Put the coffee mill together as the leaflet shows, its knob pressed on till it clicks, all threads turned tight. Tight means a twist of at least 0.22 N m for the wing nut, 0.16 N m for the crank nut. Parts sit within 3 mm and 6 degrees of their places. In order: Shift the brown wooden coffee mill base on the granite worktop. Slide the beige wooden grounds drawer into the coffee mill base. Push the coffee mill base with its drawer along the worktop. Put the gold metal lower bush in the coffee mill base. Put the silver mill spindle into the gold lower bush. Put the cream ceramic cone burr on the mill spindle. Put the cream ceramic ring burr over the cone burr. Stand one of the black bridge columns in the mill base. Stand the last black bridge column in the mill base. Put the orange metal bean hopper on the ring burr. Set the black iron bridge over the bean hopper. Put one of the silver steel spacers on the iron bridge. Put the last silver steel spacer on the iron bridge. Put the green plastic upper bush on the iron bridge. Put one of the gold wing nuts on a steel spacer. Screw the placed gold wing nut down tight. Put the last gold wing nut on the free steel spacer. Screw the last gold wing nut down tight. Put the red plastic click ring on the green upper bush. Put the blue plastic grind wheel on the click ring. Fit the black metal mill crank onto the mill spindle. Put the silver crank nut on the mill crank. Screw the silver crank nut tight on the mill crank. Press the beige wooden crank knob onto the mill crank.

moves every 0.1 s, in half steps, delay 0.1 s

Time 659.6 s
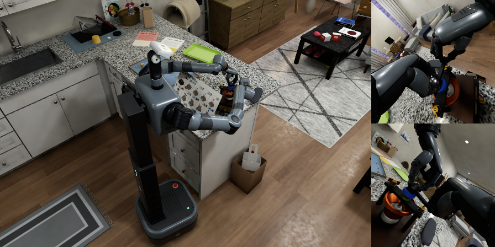C546 R589821651504582557504443582000t517537623i524549623m506557625r486543556e553784522 L571821661500600499405500469015t519469623i525437624m506438625r487458557e460786666

Lt500501500i500499500m500499500r500501500
Lr500501501
Lt500501500i500498500m500498500
Lt500501500i500497500m500498500
Rt501510497m500486492 Lm500497500
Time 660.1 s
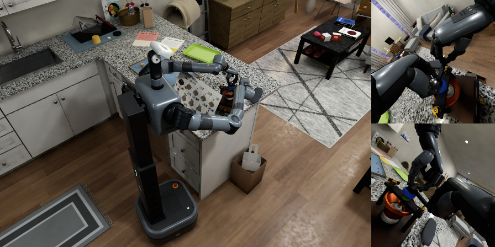C546 R589821651504582557504443582000t517537623i524549623m506557625r486543556e553784522 L572820660500600499405500469021t519473624i525435624m506436625r487459558e460786666

Li500499500
Lt500500499i500501500
Li500501500
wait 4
L502502501
L502502504
